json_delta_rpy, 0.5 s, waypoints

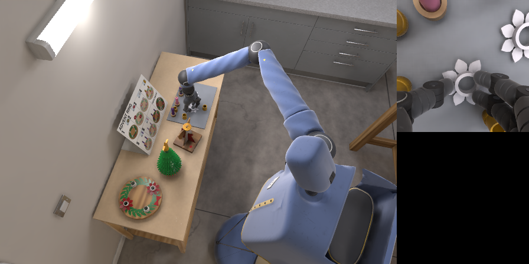R 818 -464 36, -2 -15 -99, -16 -98 15, 26, tips 0 -24 177, 15 24 179, -15 24 179. Base. Camera 244 424 1576, 25 -42 -87, -85 -52 1

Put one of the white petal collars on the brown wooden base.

{"arm": {"position": {"x": 1.8, "y": 1.0, "z": 18.1}, "rotation": {"roll": -0.1, "pitch": -0.4, "yaw": 0.0}, "grip": 0.07, "thumb": {"thumb_x": 0.0, "thumb_y": 6.6, "thumb_z": -3.0}, "index": {"index_x": 0.0, "index_y": -5.5, "index_z": -2.1}, "middle": {"middle_x": 0.0, "middle_y": -5.5, "middle_z": -2.0}}}
